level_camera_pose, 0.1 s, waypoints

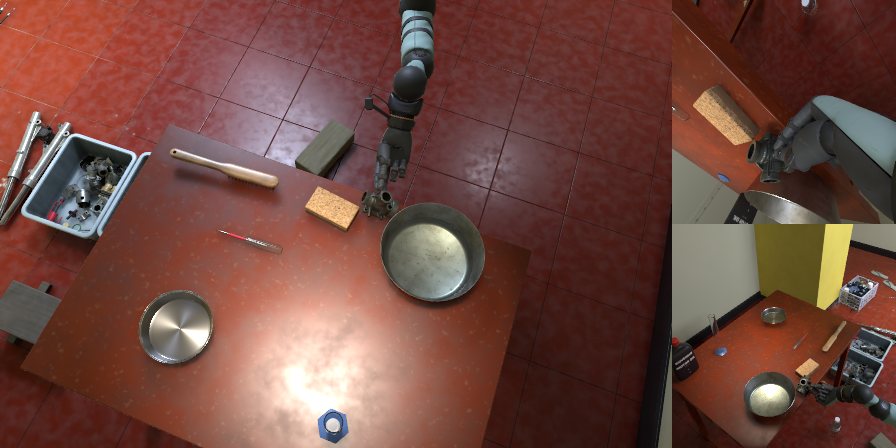R 109 1046 532, -20 3 -98, -6 100 5, 0, tips 15 42 124, 21 49 123, 5 56 126, -12 42 56, -28 40 51. Base. Camera 1087, 1 92 39, 100 -1 0
R527761383480503402494600505000t500500500i500500500m500500500r500500500l500500500 B500500500

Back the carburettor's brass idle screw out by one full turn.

R527761383480503402493600505000t504531483i499488494m500478487l500499500 B499500500
